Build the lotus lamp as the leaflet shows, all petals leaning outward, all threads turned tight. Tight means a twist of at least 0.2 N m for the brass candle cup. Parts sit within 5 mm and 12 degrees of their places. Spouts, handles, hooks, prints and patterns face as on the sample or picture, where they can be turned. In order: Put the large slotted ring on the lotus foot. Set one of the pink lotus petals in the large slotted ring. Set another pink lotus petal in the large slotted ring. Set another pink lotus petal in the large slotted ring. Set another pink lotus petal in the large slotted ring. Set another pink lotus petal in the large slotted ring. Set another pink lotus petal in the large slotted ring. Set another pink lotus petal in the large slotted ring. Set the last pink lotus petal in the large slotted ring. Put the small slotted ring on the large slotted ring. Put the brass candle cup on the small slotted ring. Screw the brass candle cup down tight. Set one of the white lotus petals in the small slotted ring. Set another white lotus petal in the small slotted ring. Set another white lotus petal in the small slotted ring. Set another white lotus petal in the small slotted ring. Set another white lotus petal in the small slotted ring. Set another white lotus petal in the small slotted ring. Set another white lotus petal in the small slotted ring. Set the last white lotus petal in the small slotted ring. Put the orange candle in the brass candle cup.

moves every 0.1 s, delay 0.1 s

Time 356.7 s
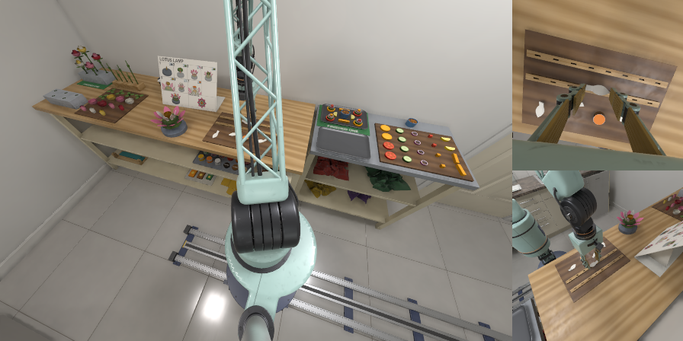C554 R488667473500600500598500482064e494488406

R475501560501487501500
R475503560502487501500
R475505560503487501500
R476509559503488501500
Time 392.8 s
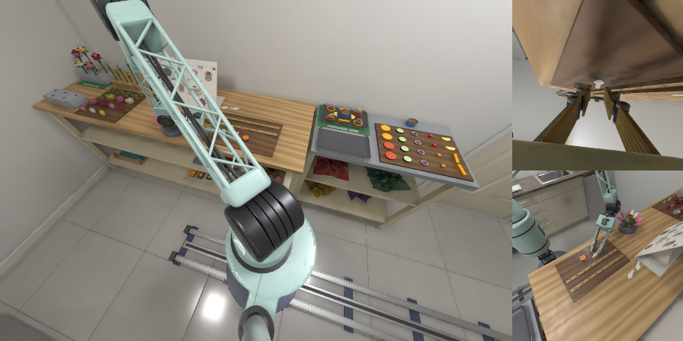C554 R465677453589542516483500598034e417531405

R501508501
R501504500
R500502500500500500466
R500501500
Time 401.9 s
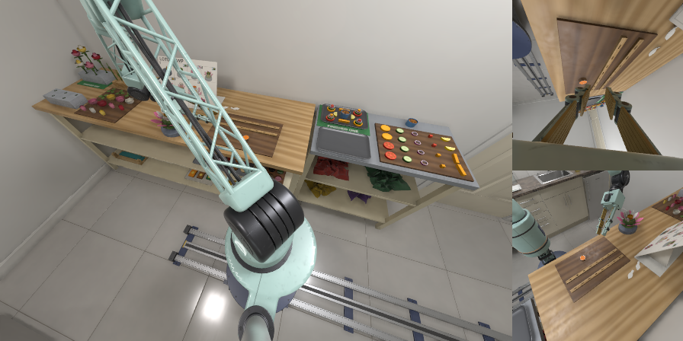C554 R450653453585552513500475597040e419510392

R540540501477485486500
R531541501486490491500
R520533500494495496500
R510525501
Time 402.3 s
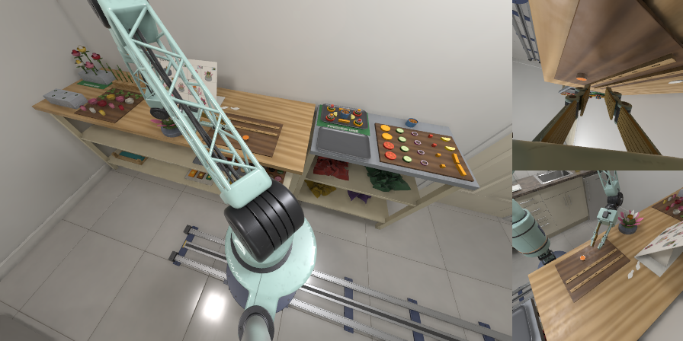C554 R464670453589542515483501599040e418525402

R504514501
hold
hold
hold
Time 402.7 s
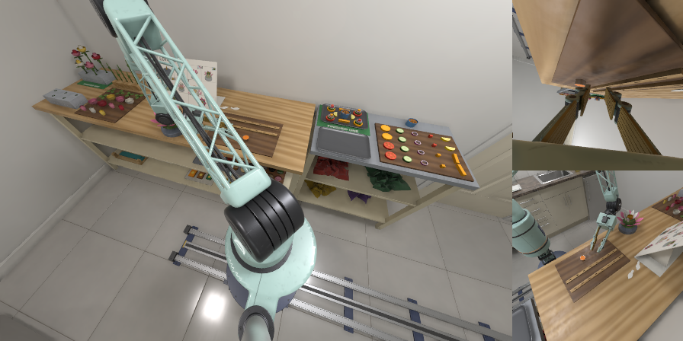C554 R464672453589542515483500599040e417528404

hold
hold
hold
R501492502
R501483506500500502500
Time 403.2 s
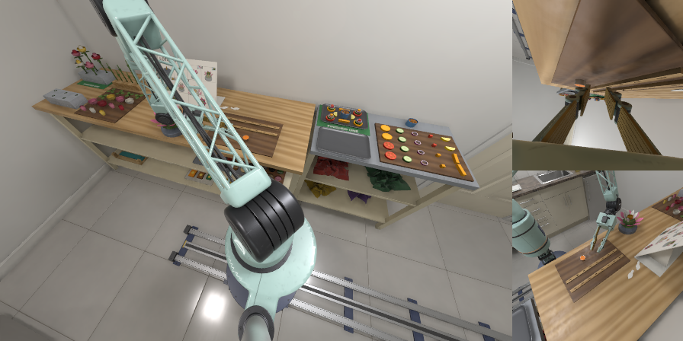C554 R465671453589543515483500599040e418527403

R501478516499500509500
R502479527498500517500
R505483532497501525500
R505488533496501531500
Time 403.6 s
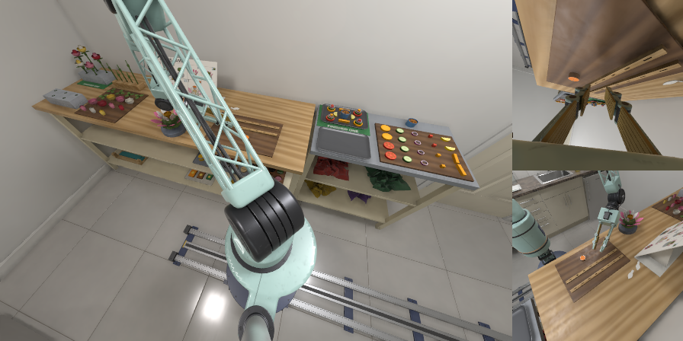C554 R465663463579560514484499599040e432510402

R505491532496501533500
R506493532497501534500
R506495530497501533500
R506495529497501531500
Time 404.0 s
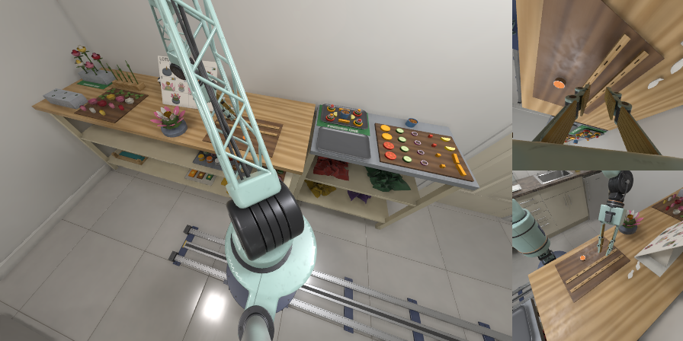C554 R468660477540591508487497599040e459492401

R505497527498500529500
R505499525499500527500
R506500523499501525500
R505500522498501524500
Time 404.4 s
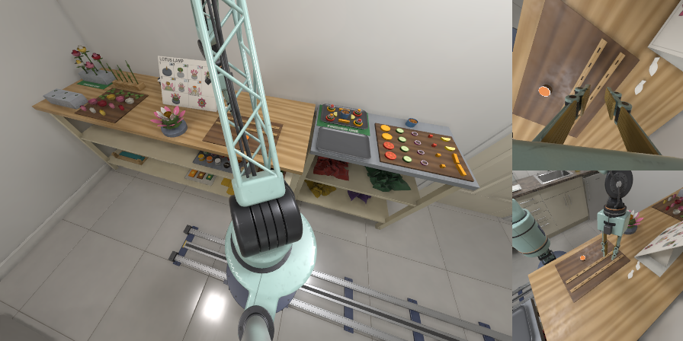C554 R470659485511599505489496599040e479488404

R505500522498501523500
R505502522498500524500
R505503522498500524500
R505504524498501526500
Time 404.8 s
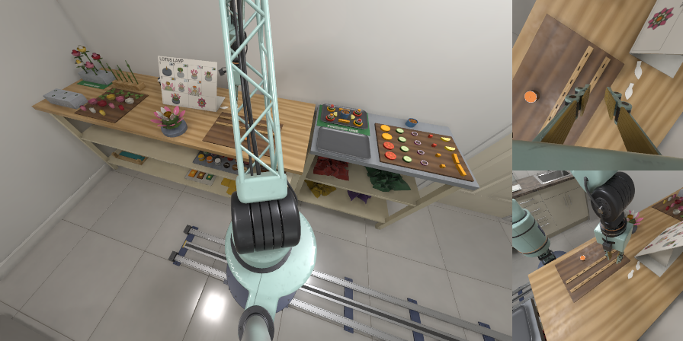C554 R472660494480598502491497600040e496492411

R505504527498502529500
R505507529498502532500
R505508529497501533500
R504508529498501532500
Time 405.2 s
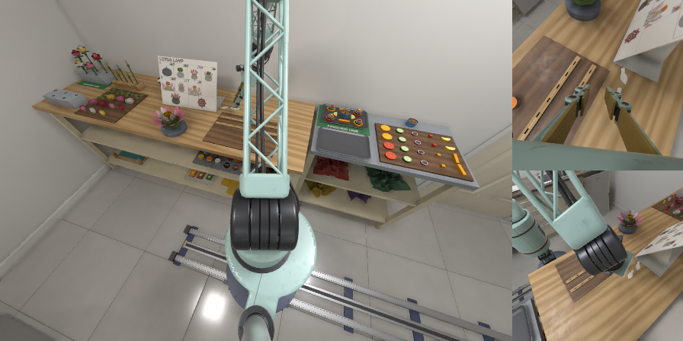C554 R474661506444583498494498600040e516508423

R504509528498502531500
R503510526498502529500
R502515526499502526500
R499519526499502523500
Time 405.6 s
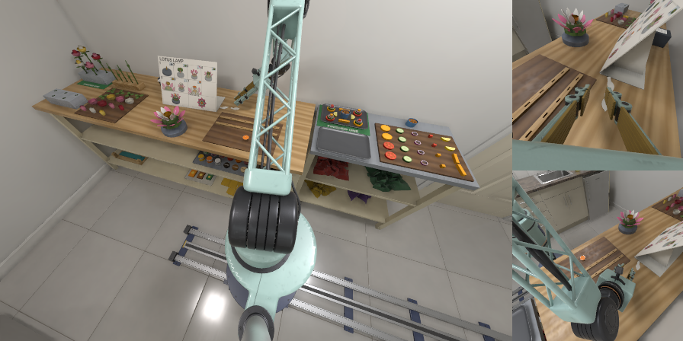C554 R476665517418557496495500600040e531535436

R498522522499502518500
R497522514500502511500
R496516505501502506500
hold
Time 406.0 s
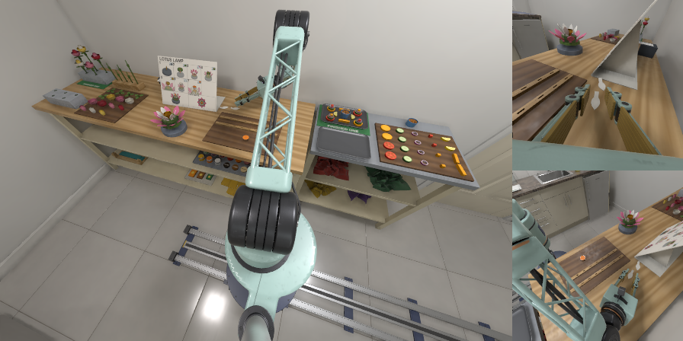C554 R475673524410543496496500600040e536555442

R499503500
hold
hold
hold
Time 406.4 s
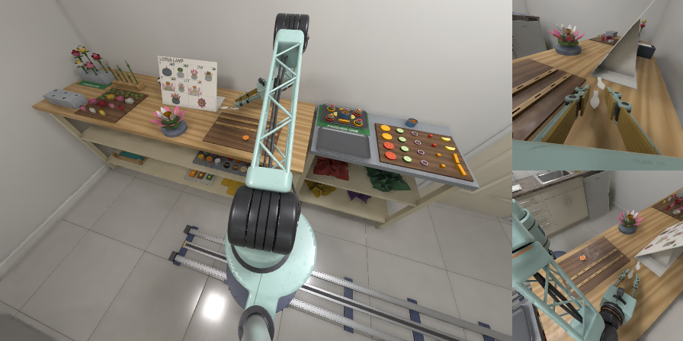C554 R475674523409542497497500600040e536556442

hold
hold
R498506499
R496511498
R495514498
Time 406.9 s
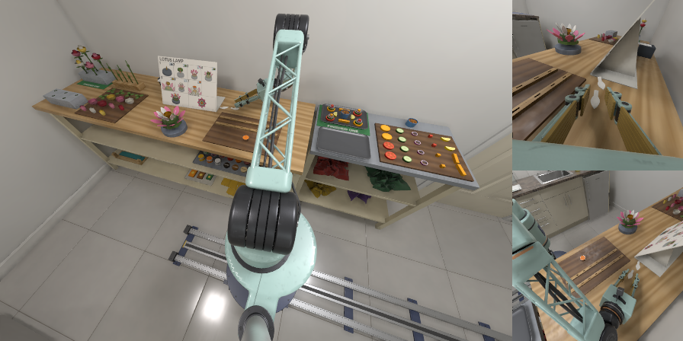C554 R474676523410543497497500600040e536557443

R496513499
R498511500
R498508500
hold
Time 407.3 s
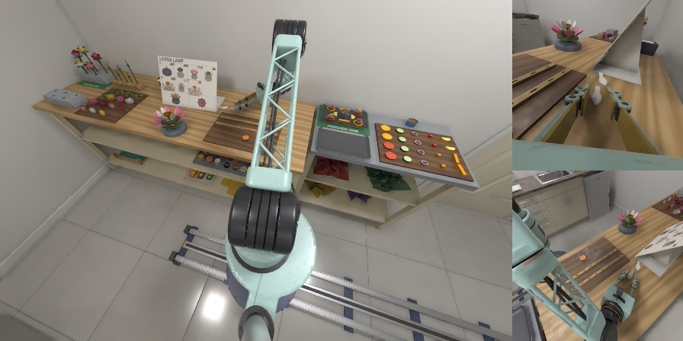C554 R473681523409542497497500600040e535561444

R499502500500501500461
hold
hold
R500502500500500499500
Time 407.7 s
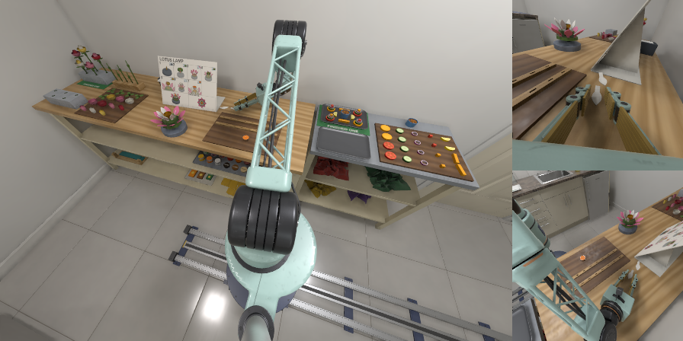C554 R473681523409542498498500600026e535560444

hold
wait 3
R500500500
R499493499
R497484498
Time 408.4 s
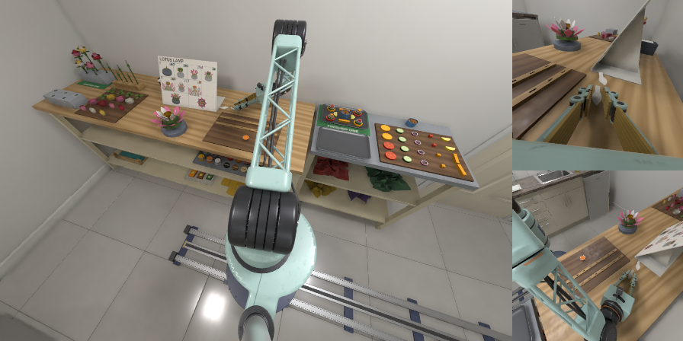C554 R473681523409542498498500600025e535559443

R488474493496502498500
R477469488491505495500
R466470482482510491500
R461473480474514487500
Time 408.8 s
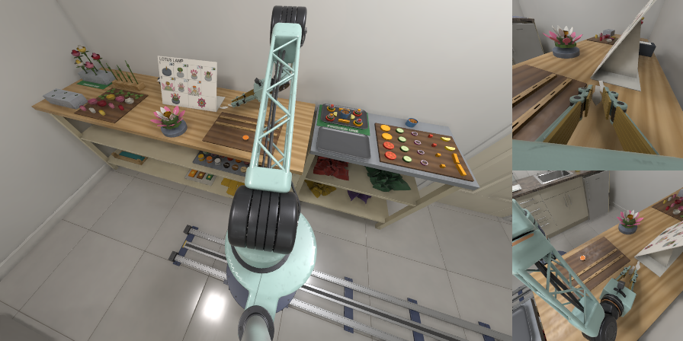C554 R464668518412547501508513599025e528541439

R461478481472516485500
R465482483472515485500
R469485485474514486500
R470487486475514487500
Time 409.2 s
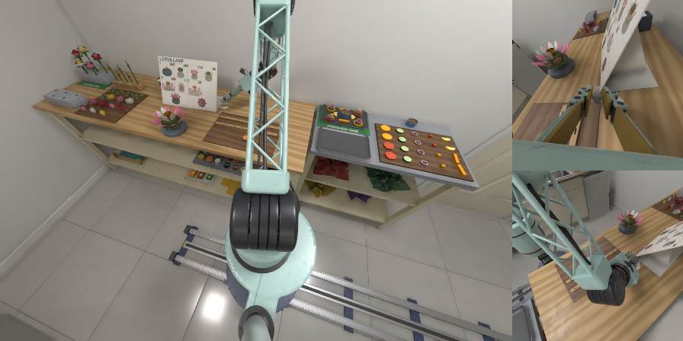C554 R451661512421561499532543584025e512521431

R470488486476514488500
R471488487476514489500
R471489488476514489500
R471490487476514489500
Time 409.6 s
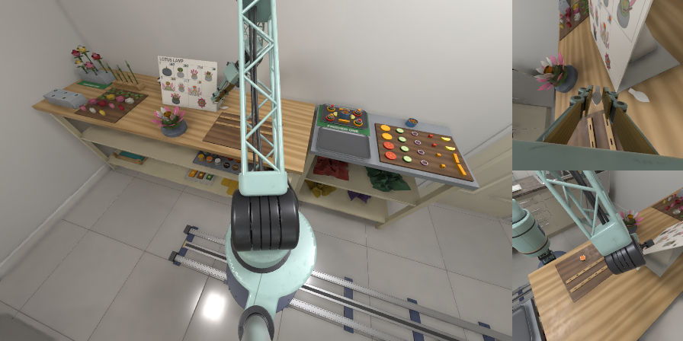C554 R438656506431572491556561556025e499514427

R471491487476514489500
R471491487476515489500
R470490488476515489500
R469491487476515489500
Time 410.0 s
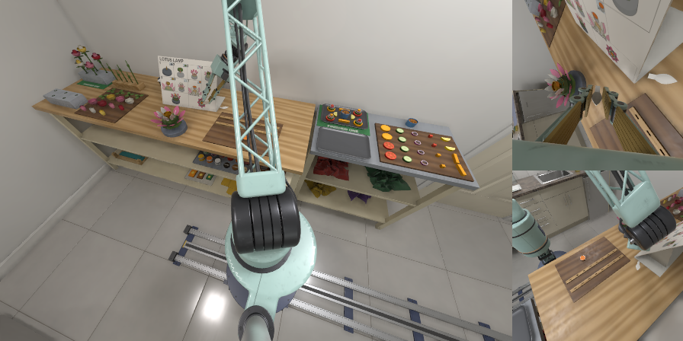C554 R426652501441578478575563519025e487515426

R469492486475515489500
R468492486473516488500
R467492485472517488500
R465493485471518488500
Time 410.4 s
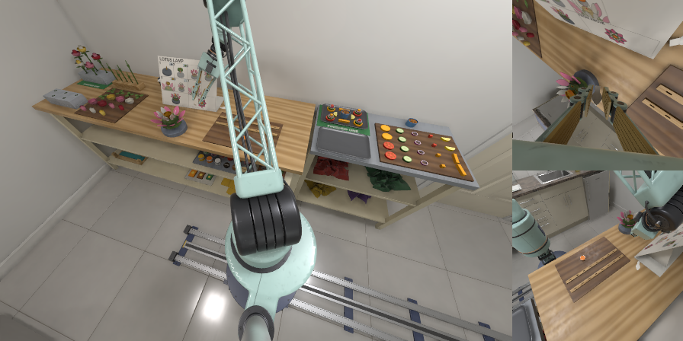C554 R413648495449577463586547480025e476523428

R464494484470519488500
R460495482470518489500
R455497478471517490500
R458504479478514493500
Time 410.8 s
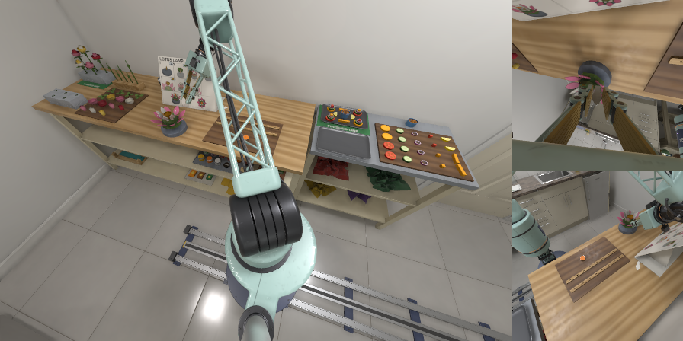C554 R397645488451568446582514444025e465536432

R468514484487508497500
R482518490494504500500
R492517496
R499511499
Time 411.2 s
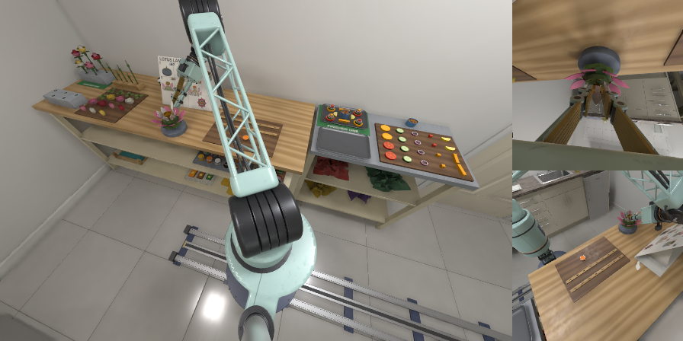C554 R385651482449562440576499435025e460544434

hold
hold
hold
hold
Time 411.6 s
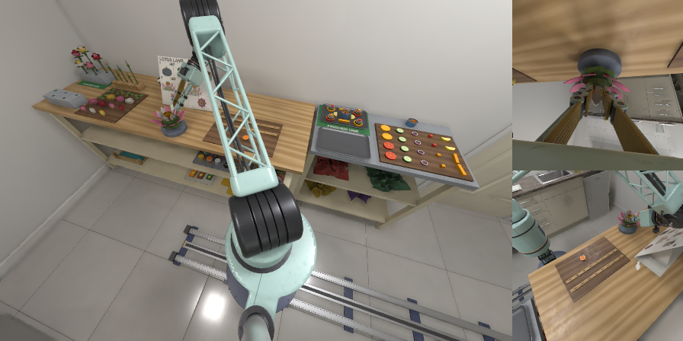C554 R385652482448561440576500435025e460544434

hold
hold
R500501500
R500503501499501501500
R500504501498501502500
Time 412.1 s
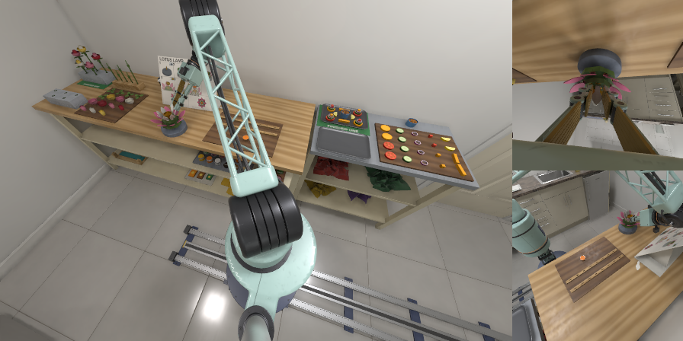C554 R385653482448561440576500435025e460545434

R501505500497501502500
R500505500497501502500
R500506500
R500506500
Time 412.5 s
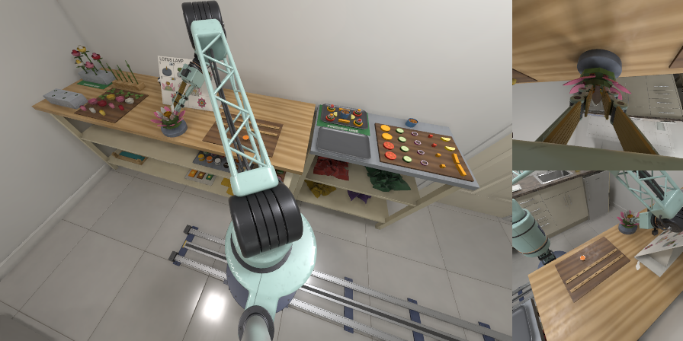C554 R385655482446558439575499434025e461548436

R500506500
R500505500
R500505500
R500504500
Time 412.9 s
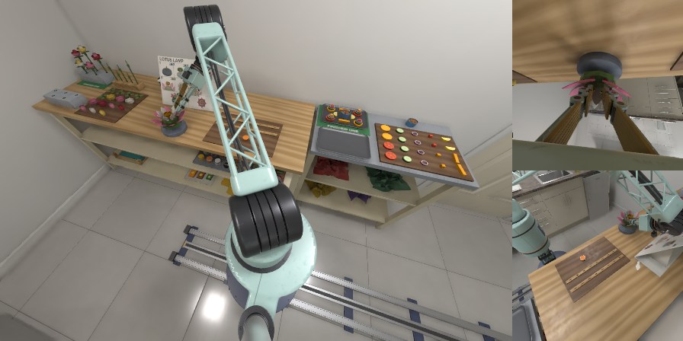C554 R385657482446558439575499434025e461550436

R500503500
hold
hold
R500501500500500500510
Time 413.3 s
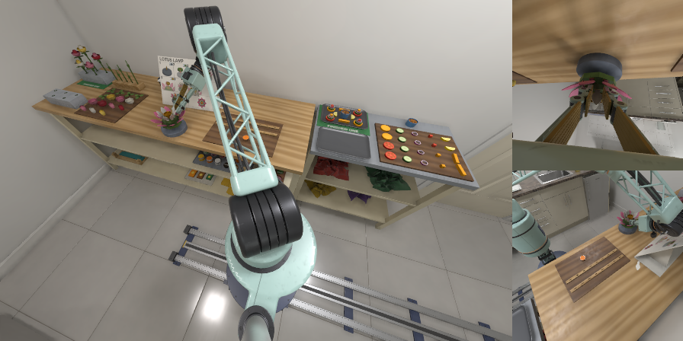C554 R385658482446557439575499433025e461550436

R500501500500500500507
hold
hold
hold
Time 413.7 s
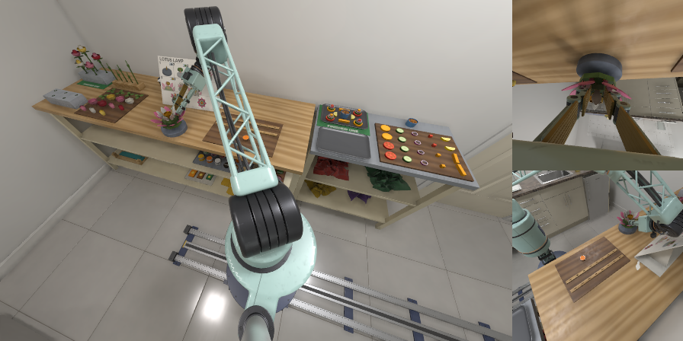C554 R385658482446557439575499433033e461550437

hold
R501499501
R504493505
R509487510
R517481515
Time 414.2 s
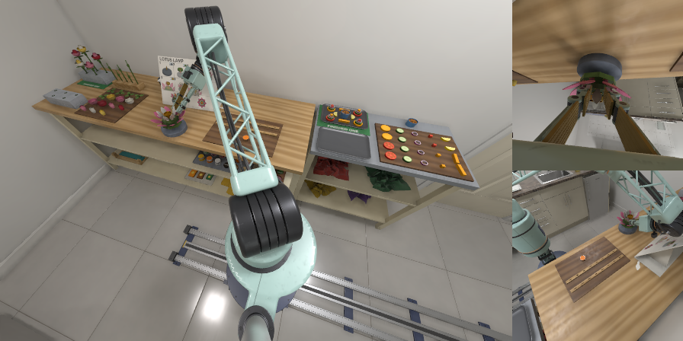C554 R387655484446558439575499433033e463550437

R526480517500502499507
R542484517499508499500
R555491513497513498500
R565500510496515498500
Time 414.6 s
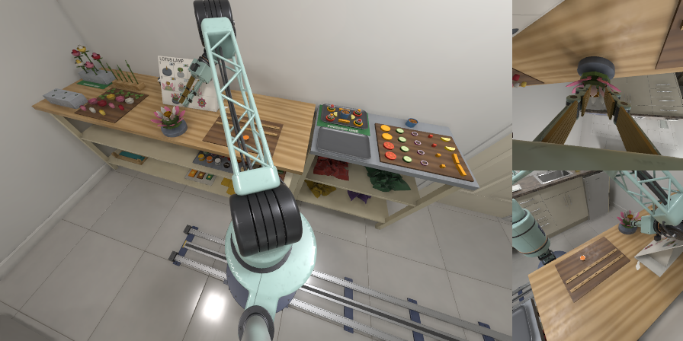C554 R403649491441558444567497426040e475543438

R566505508497516497500
R566508507497516497500
R567508508497515496500
R565508513497513496500
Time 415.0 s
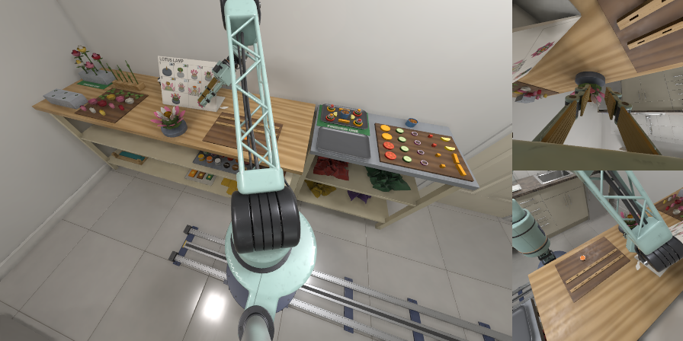C554 R431652494430557457547491412040e497533436

R561506521498510496500
R552507534501506497500
R539510546504503497500
R518517556506503498500
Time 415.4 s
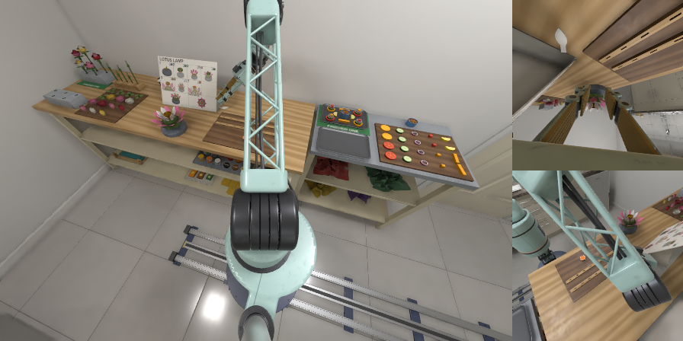C554 R454655507427559465537490407040e512538439

R501526557508504498500
R490535547508504498500
R488536532507504499500
R490531517506504500500
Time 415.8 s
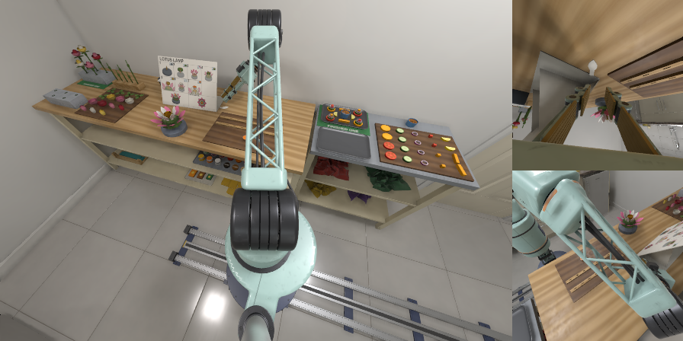C554 R453667526428563472534497406040e512557445

R493523506
R496510501
hold
R499500500501501499500
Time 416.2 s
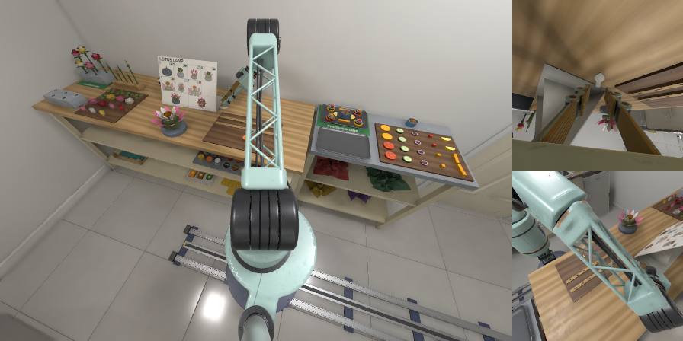C554 R452673527427564476531500405040e511559446

R499500500
hold
hold
hold
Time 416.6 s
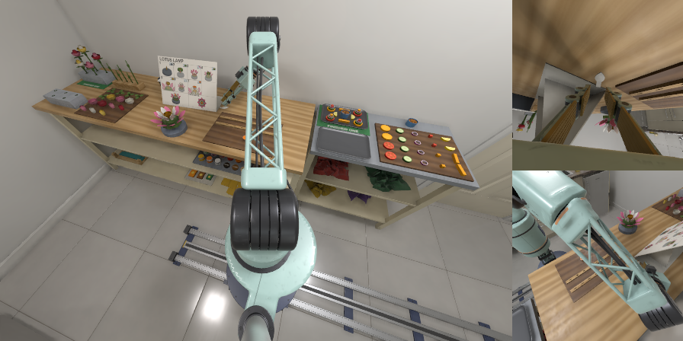C554 R451673527427564476531500405040e511558446

R500506500
R500511499
R499514499
R499512499
R499511499
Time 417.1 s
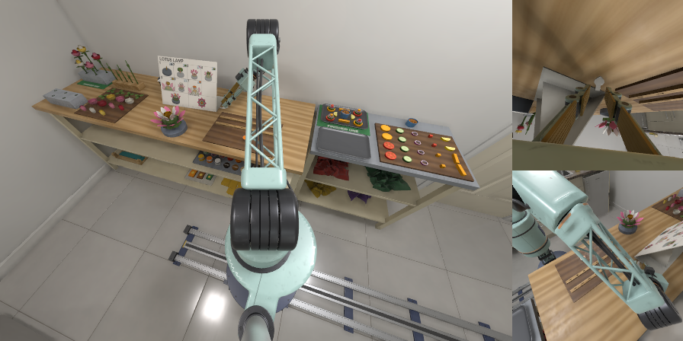C554 R451677527427564476531500405040e511561446

R499509499
hold
hold
R500502500500500499490
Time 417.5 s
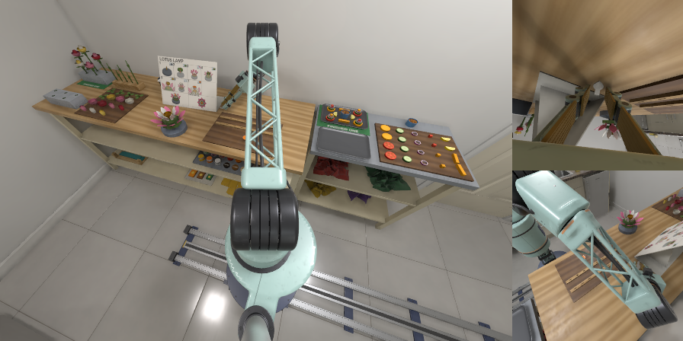C554 R451680527427564476531500405040e511563447

R500502500500500500490
R499502500500500500490
R500502500500500500467
hold
